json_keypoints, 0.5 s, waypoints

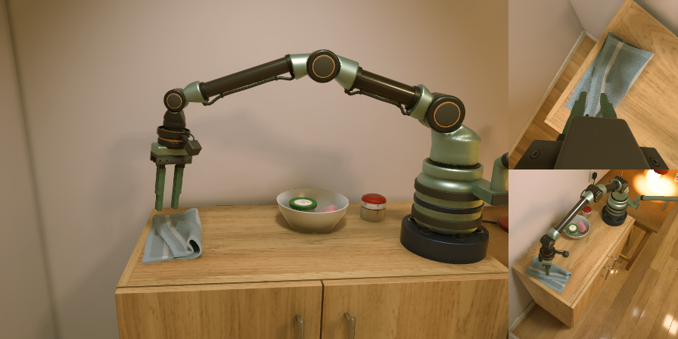R 609 -69 89, 15 -2 -99, -85 -51 -12, 26. Camera 473 793 409, -7 -96 -27, -100 7 0
{"arm": {"points": [591.0, -66.6, 207.2, 628.3, -56.8, 91.3, 589.1, -80.5, 85.8]}}

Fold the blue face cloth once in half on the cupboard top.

{"arm": {"points": [583.7, -6.2, 193.5, 598.8, 14.5, 74.0, 579.2, -27.4, 73.3]}}
